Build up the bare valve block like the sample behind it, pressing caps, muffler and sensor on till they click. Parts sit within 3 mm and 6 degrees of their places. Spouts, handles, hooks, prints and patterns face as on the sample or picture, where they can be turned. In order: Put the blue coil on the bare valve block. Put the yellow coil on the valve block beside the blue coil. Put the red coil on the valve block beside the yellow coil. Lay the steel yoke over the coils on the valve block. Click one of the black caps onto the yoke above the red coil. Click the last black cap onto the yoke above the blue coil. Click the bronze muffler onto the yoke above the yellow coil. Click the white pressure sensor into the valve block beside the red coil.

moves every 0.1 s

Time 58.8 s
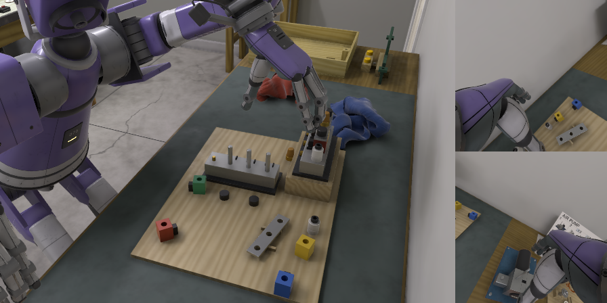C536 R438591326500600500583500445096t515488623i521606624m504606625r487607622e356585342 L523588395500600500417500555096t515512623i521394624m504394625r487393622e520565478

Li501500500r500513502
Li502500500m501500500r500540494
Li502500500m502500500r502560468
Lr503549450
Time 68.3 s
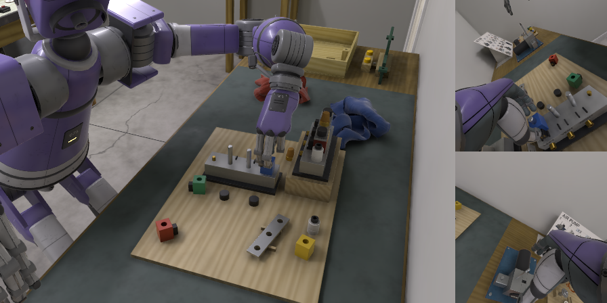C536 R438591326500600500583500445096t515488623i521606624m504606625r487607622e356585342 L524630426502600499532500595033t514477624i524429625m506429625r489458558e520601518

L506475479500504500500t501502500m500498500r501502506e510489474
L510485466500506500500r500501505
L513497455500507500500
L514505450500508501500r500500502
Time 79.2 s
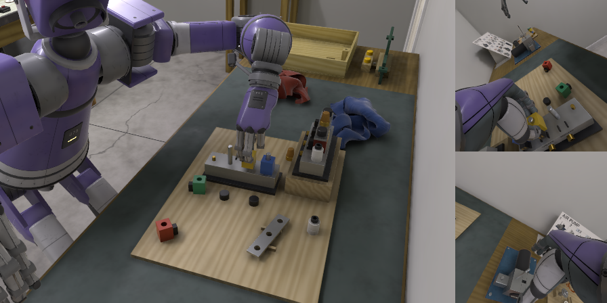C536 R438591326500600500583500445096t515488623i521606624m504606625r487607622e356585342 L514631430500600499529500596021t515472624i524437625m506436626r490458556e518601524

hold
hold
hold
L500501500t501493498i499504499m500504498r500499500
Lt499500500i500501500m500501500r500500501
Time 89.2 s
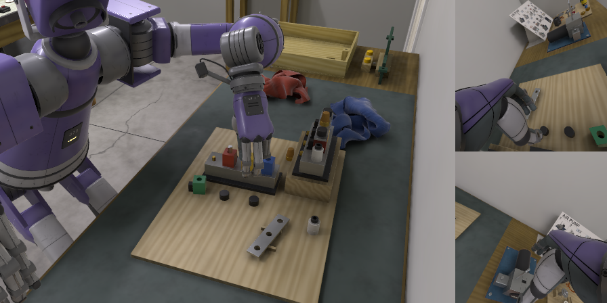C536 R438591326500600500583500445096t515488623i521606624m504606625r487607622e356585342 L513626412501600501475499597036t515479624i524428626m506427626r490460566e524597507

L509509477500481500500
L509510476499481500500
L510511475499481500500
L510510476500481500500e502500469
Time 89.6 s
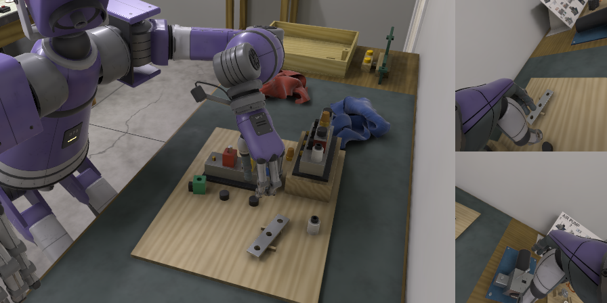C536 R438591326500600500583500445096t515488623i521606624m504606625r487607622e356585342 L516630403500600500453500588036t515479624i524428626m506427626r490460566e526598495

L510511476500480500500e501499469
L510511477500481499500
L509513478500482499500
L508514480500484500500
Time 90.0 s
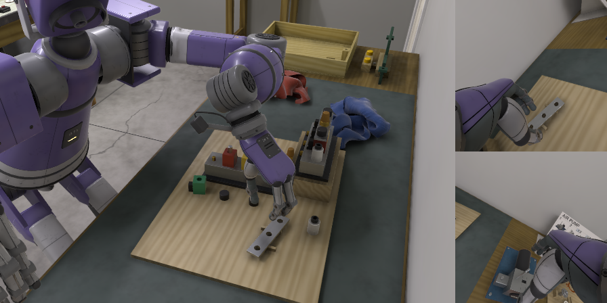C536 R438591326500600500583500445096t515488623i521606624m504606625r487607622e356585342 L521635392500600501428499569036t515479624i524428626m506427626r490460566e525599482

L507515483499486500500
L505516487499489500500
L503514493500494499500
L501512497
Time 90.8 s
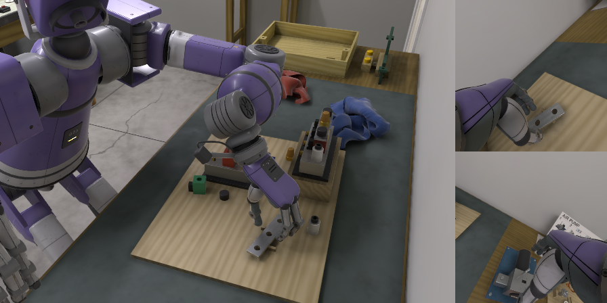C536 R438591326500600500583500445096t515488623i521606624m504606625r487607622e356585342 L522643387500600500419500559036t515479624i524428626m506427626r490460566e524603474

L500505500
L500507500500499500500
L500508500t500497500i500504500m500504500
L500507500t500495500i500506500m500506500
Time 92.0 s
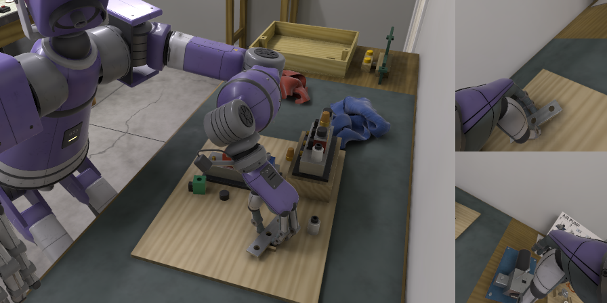C536 R438591326500600500583500445096t515488623i521606624m504606625r487607622e356585342 L522647387500600500419500558022t515472624i524436626m506436625r490460563e523606474

Li499508498m500507497r500500497
L500496500
L500492500r500500497
L500486500500501500500
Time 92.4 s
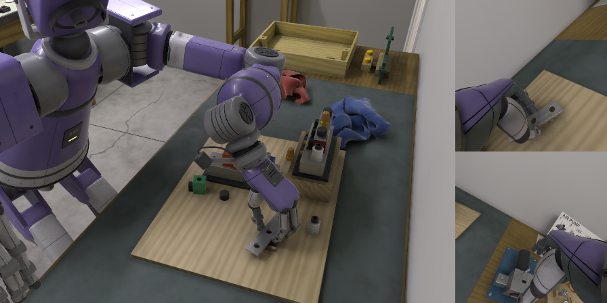C536 R438591326500600500583500445096t515488623i521606624m504606625r487607622e356585342 L522645387500600501419499558021t515473624i524436626m506436625r490460560e523605474

L499482502500503500500i499507498r500499497e502489502
L498477509500508500500e504485512
L497475516500513500500
L497477520500516500500t502486497r500499499
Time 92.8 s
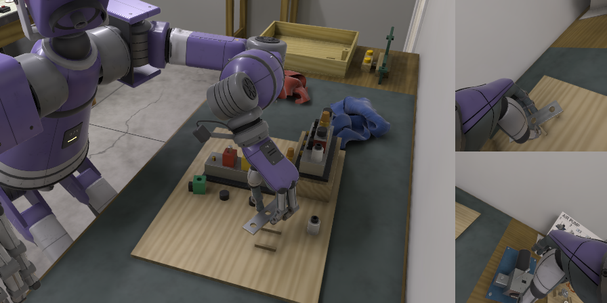C536 R438591326500600500583500445096t515488623i521606624m504606625r487607622e356585342 L522635391500600500427500569021t515473624i524436626m506436625r490459557e525600479

L496483521500518500500
L496487522500519500500
L496489522500518501500t501486496r500499499
L496491522500518501500
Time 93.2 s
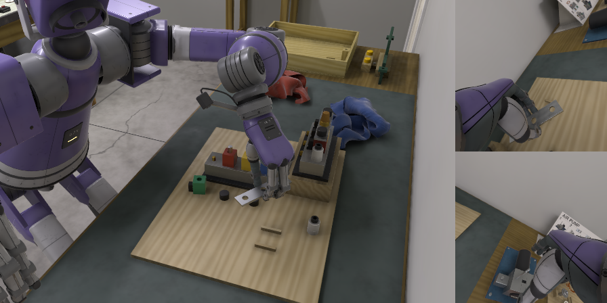C536 R438591326500600501583500445096t515488623i521606624m504606625r487607622e356585342 L520630401500600500449500586021t515472625i524436626m506436625r490458556e526598492

L496492521500518500500
L496491521500519500500
L496492521500518501500e496495526
L496492521500518501500
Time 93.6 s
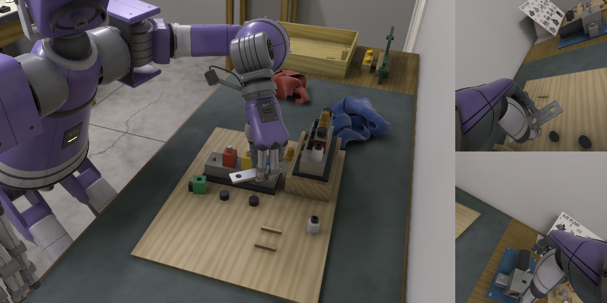C536 R438592326500600501583500445096t515488623i521606624m504606625r487607622e356585342 L518626410500600500474500596021t515472624i524436626m506436625r490457556e525597504

L496492522500519500500
L496492521500519500500
L496493522501519500500
L496494521501518500500
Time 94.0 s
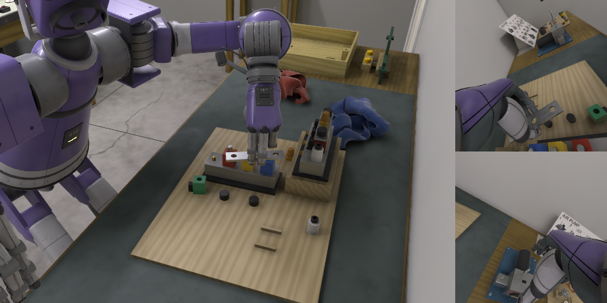C536 R438591326500600500583500445096t515488623i521606624m504606625r487607622e356585342 L517624418500600500498500600021t515472624i524436626m506436625r490457556e522597513

L496494521500518500500
L496496520500517501500
L496499519501516501500
L497502515500513500500
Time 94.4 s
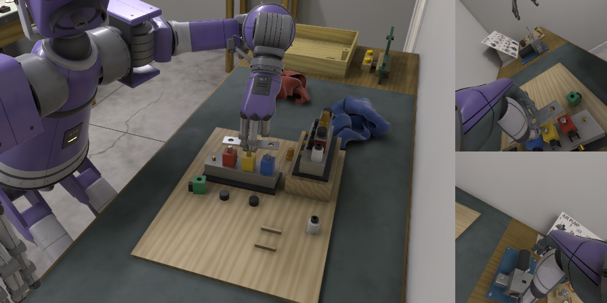C536 R438591326500600500583500445096t515488623i521606624m504606625r487607622e356585342 L515622427500600500525500597021t515472624i524436626m506436625r490457556e520597519

L498505511500510500500
L499508507
L500509503501502500500
L500506501
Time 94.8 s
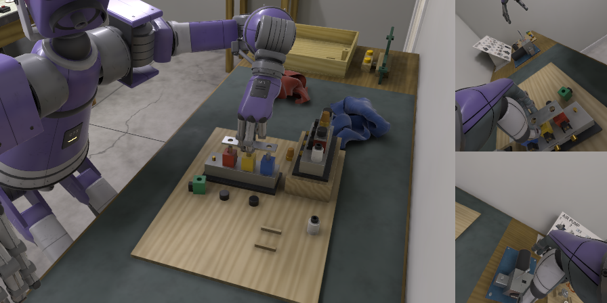C536 R438591326500600500583500445096t515488623i521606624m504606625r487607622e356585342 L514625430500600500532500595021t515472624i524436626m506436625r490457556e519599521

hold
hold
L500502499500499501500m499506498
L500504498501499502500
L500505498
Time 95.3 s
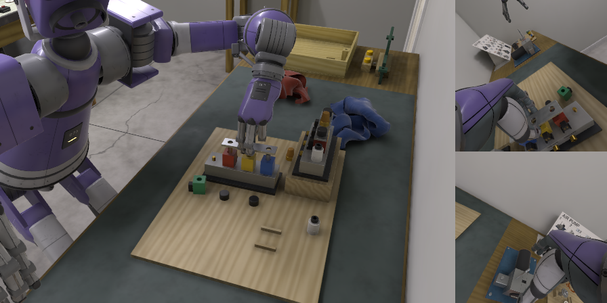C536 R438591326500600500583500445096t515488623i521606624m504606625r487607622e356585342 L514626429498600501531500595021t515472624i524436626m506436625r490457556e519599521

L500505499500500501500
L500505500e499498502
L500505501
L500503500
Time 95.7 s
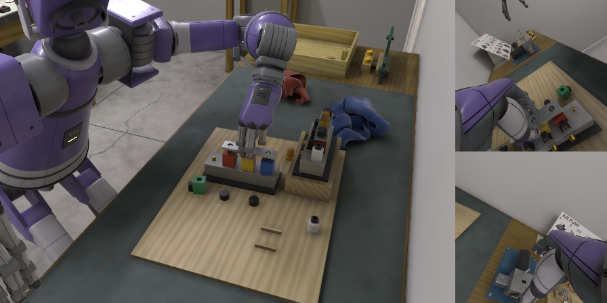C536 R438591326500600500583500445096t515488623i521606624m504606625r487607622e356585342 L514628429498600501531500595021t515472624i524436626m506436625r490457556e519599522

hold
hold
hold
L500502500
L500505500t501489498i499505499m500504499
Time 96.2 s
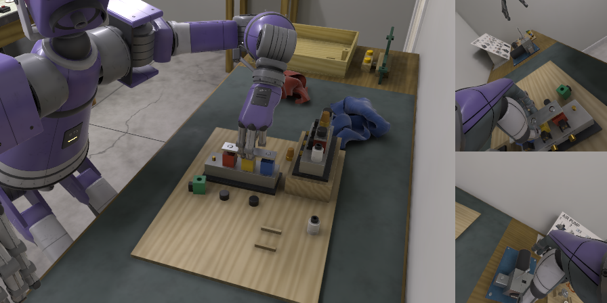C536 R438591326500600500583500445096t515488623i521606624m504606625r487607622e356585342 L514629429498600501531500595021t515473624i524436626m506436625r490457556e519599522

L500506500t500496500i500502500m500501500
L500505500t500501500i500499500m500499500
Lt500501500
Lt500502499i500498499m500498499
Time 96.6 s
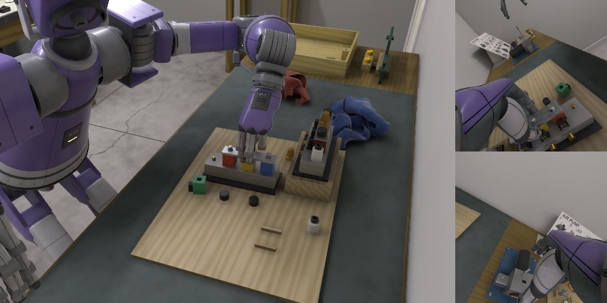C536 R438591326500600500583500445096t515488623i521606624m504606625r487607622e356585342 L514631429498600501531500595025t515474625i524435626m506435626r490457556e519600522

Lt500502500i500498500m500498500
L500499500t500501500
L500493500i500497500m500498500r500501503
L498486499r500501505
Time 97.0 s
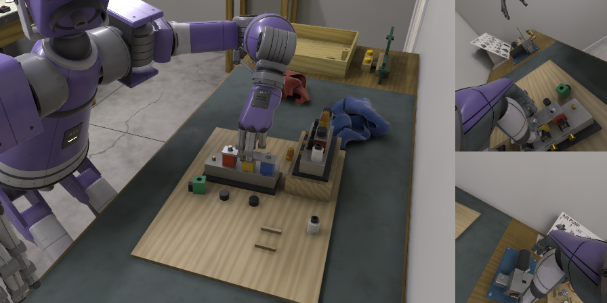C536 R438591326500600500583500445096t515488623i521606624m504606625r487607622e356585342 L514629429498600501531500595029t515476625i524432626m506432625r490458558e519600522

L492479492500503500500r500501505
L484478484500506499500r500501505
L477492475500509499500r500501505
L473511471499511499500
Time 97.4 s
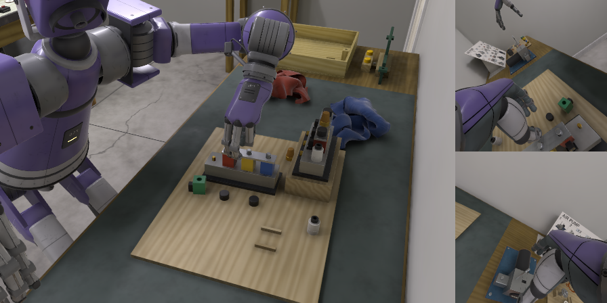C536 R438591326500600500583500445096t515488623i521606624m504606625r487607622e356585342 L507624422499600501541499591030t515476625i524431625m506431625r490459565e522598514

L477526477499509499500
L485532486499506499500e502511489
L492531493r500500501
L497526497500501500500
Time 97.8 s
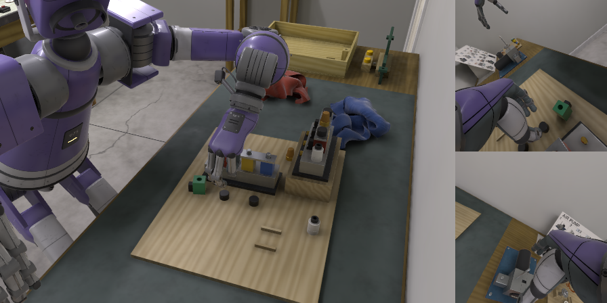C536 R438591326500600500583500445096t515488623i521606624m504606625r487607622e356585342 L501636416500600500548500588030t515476625i524431625m506431625r490459566e523603507

L500518499
L500512500
hold
L500502501
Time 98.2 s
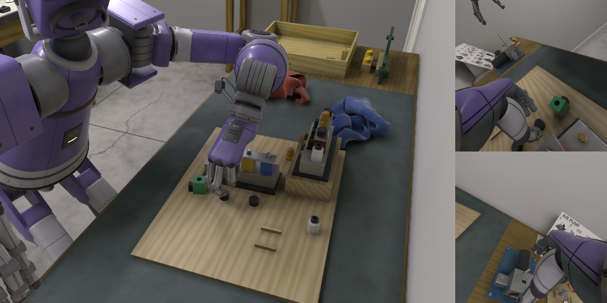C536 R438591326500600500583500445096t515488623i521606624m504606625r487607622e356585342 L501641416500600501548500588030t515476625i524431625m506431625r490459566e523606508

hold
L500500500
L500500500
L500503499
L500507499
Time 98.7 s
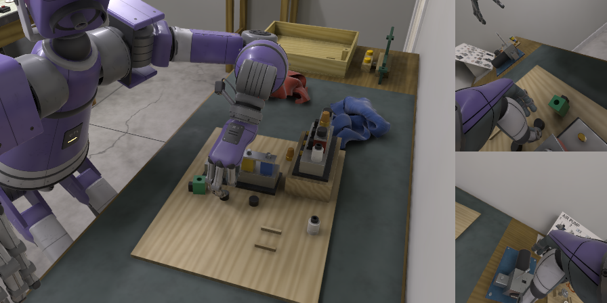C536 R438591326500600500583500445096t515488623i521606624m504606625r487607622e356585342 L501642416500600501548500588030t515476625i524431625m506431625r490459566e523606508

L500510500
L500512500t500496500i500503500m501503500
L500510500t500494500i500505500m501505500
L500507500t500494500i500505500m500505500
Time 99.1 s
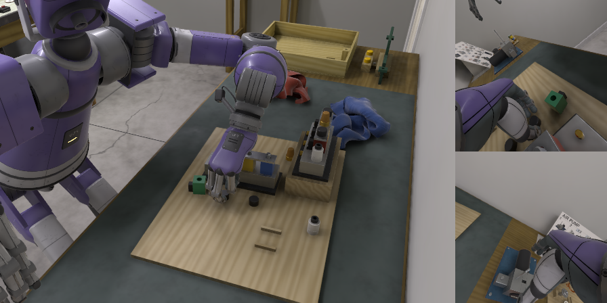C536 R438591326500600500583500445096t515488623i521606624m504606625r487607622e356585342 L501646416500600501548500588022t515472625i524434626m507435625r490459566e522608508

Lt500495500i500505500m500505500
Lt500495500i500505500m500505500
Lt500497500i500506500m500502500
Lt500500499i500504500m500500499
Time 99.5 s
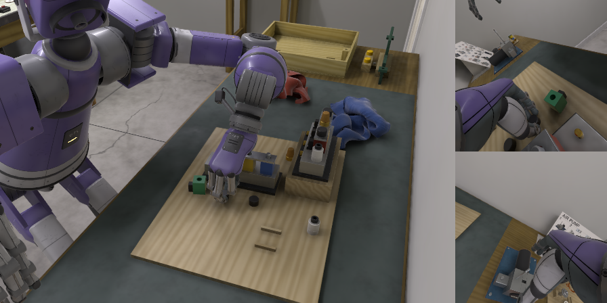C536 R438591326500600500583500445096t515488623i521606624m504606625r487607622e356585342 L501647416500600501548500588016t515469625i524439626m506438626r490459566e522609508

Lt501490497i499504499m500505498r500500499
Lt502481494i498506497m499508497r500500497
Li498507497
L500499500m499508497r500500497
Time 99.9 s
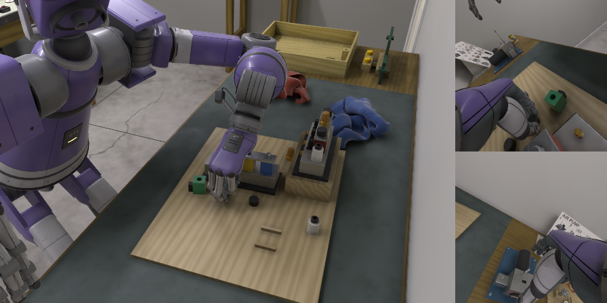C536 R438591326500600500583500445096t515488623i521606624m504606625r487607622e356585342 L501647416500600501548500588013t516467624i523439626m506439625r490459563e522609508

L500494500t501484495i499508497r500500497
L500485500r500500497
L500472502r500500497
L501461505
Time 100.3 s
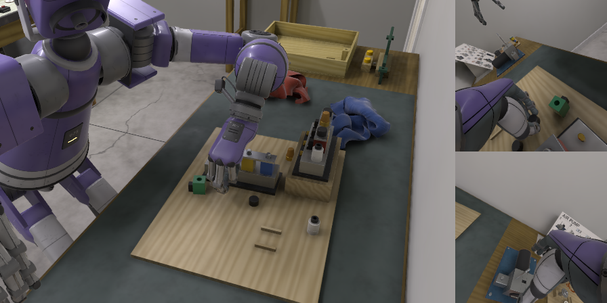C536 R438591326500600500583500445096t515488623i521606624m504606625r487607622e356585342 L501640416500600500548500588013t516467624i524440625m505439625r490459560e523606508

L502455512t500484495r500499497e501479506
L503457519t500483494i498508497m500509496e498478513
L505466527t500484495m501508497r500499498
L506478531t501482494i498509497m500509496r500499498
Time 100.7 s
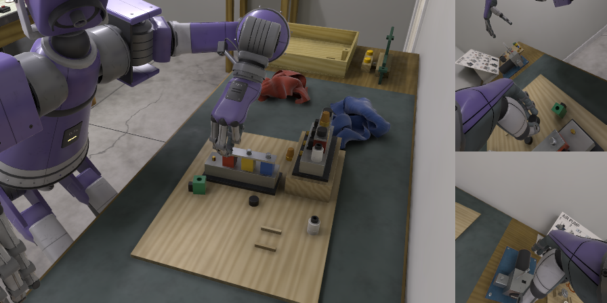C536 R438591326500600501583500445096t515488623i521606624m504606625r487607622e356585342 L503622426500600500548500588013t515467624i524440625m506439625r490458557e522598513

L505493529t502480493i498510497m500510496
L504502522t502477491i498511496m500511495r500499499
L502507513t501481493i499509497m500510496
L501507504t501484495i499508498m500508497
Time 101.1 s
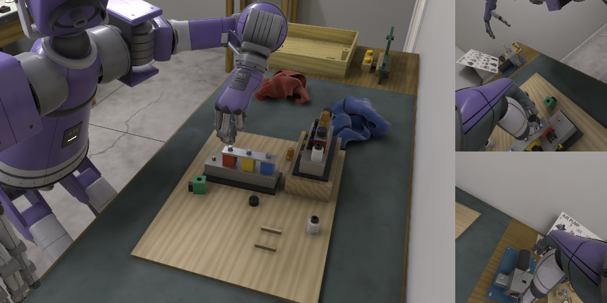C536 R438591326500600501583500445096t515488623i521606624m504606625r487607622e356585342 L504623434500600500548500588013t515467624i524440625m506439625r490457555e518597523

L500505500
hold
L500501500i498508497
hold
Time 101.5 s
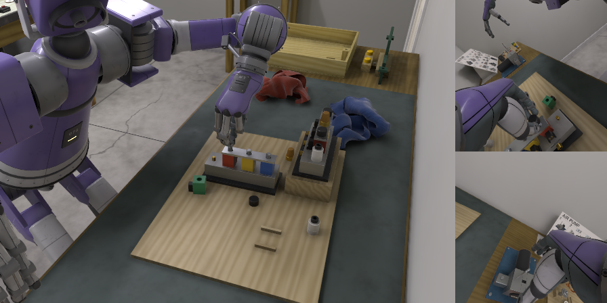C536 R438591326500600500583500445096t515488623i521606624m504606625r487607622e356585342 L504624433500600501548500588013t515467624i524440625m506439626r490457555e518598523

Lt501482494i498509497m499510496
L500502500t501481493m499510495
L500504500500500501500t501480493i498509497m500511495
L500505500
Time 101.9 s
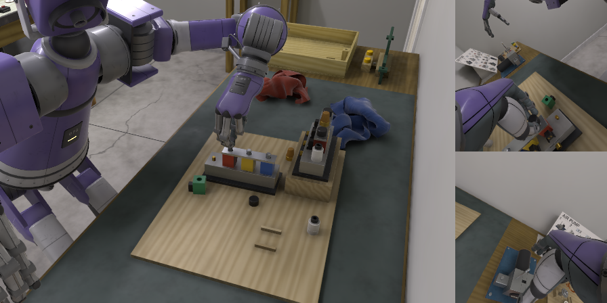C536 R438591326500600500583500445096t515488623i521606624m504606625r487607622e356585342 L504625433499600501548500588013t515467624i523440625m506439625r490457555e518598523

L500505499i498510496m500510496
L500506500
L500507500
L500509500
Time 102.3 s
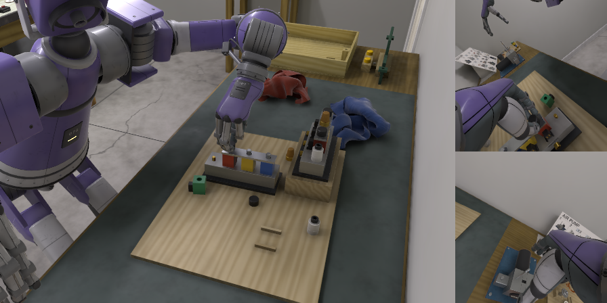C536 R438591326500600500583500445096t515488623i521606624m504606625r487607622e356585342 L504627433499600501548500588013t515467624i523440625m506439625r490457555e518599523

L500512500
L500515500t501479492m499511495
L500518500t502476490i499511496m499511495
L501518501t503472489i498511496m500512495
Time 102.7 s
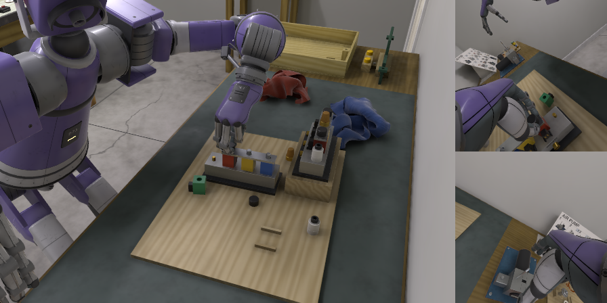C536 R438591326500600500583500445096t515488623i521606624m504606625r487607622e356585342 L504629433500600499548501588012t515468624i524442624m505441623r490457555e517600524

L501515501t503471488i498511496
L501508501
L501501501
L501498500
